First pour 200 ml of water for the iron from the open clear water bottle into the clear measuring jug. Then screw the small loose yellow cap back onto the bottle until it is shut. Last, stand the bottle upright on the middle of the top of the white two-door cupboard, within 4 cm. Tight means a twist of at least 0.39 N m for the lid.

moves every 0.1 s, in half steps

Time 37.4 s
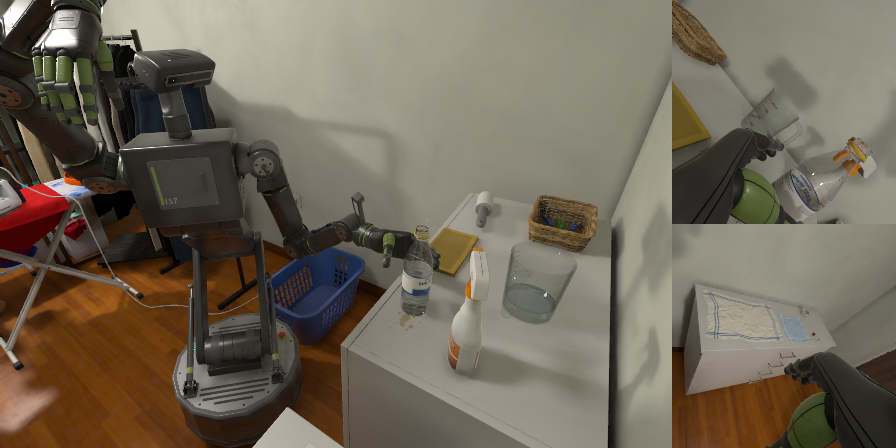C529 R405524388501600500516500401096t515488623i521606624m504606625r487607622l472604602e338515429 L537613410515502401401502485096t515512623i521395624m504394626r488393621l472396602e462657496

L490482560e499494558
L493486541e500494538
L495492518e500498519
Le501500506
hold
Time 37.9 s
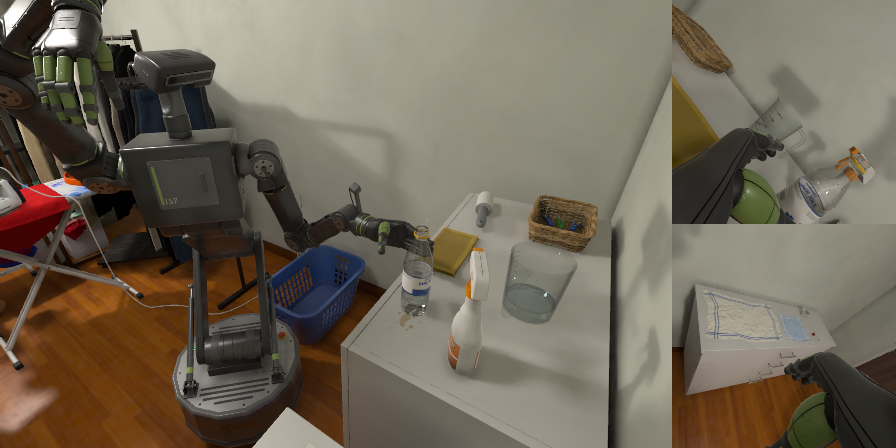C529 R405524388501600500516500401096t515488623i521606624m504606625r487607622l472604602e338515429 L536611417515502401401502485096t515512623i521395624m504394626r488393621l472396602e462656505

hold
hold
hold
hold
hold
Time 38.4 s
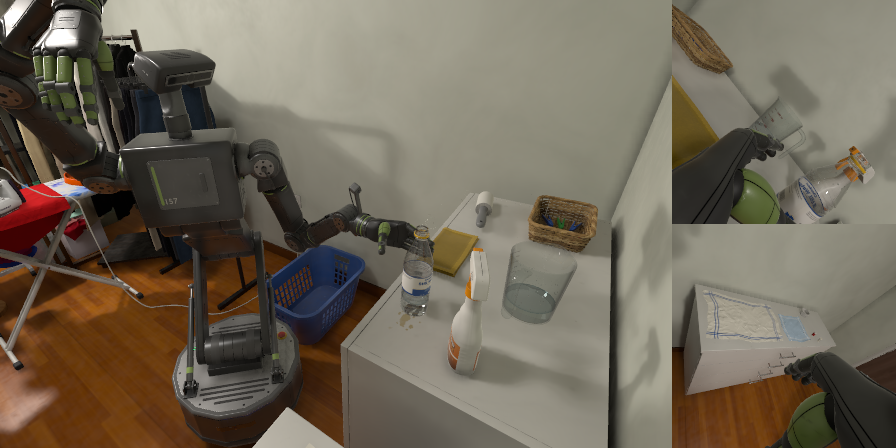C529 R405524388501600500516500401096t515488623i521606624m504606625r487607622l472604602e338515429 L536611417515502401401502485096t515512623i521395624m504394626r488393621l472396602e462656505

hold
hold
hold
hold
hold
